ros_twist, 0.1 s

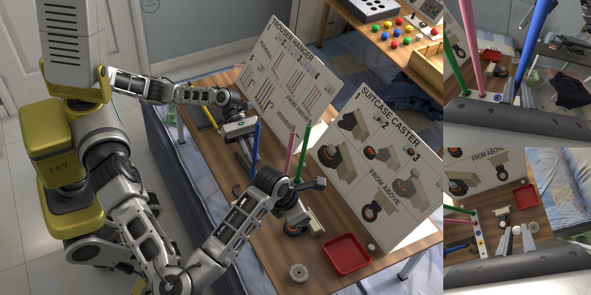R 444 -433 525, 47 -3 -88, -7 -100 0, 19. L 441 -180 464, -2 -94 -34, -100 2 0, 13. Base. Camera 30 -881 1455, 26 60 -76, 91 -40 0

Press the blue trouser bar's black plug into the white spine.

right_twist: {linear: {x: 0.000, y: 0.000, z: 0.000}, angular: {x: 0.00, y: 0.00, z: 0.00}}
right_gripper: {position: 0.000}
left_twist: {linear: {x: 0.020, y: -0.018, z: -0.009}, angular: {x: 0.00, y: 0.00, z: 0.00}}
left_gripper: {position: 0.000}
cmd_vel: {linear: {x: 0.000, y: 0.000}, angular: {z: 0.00}}
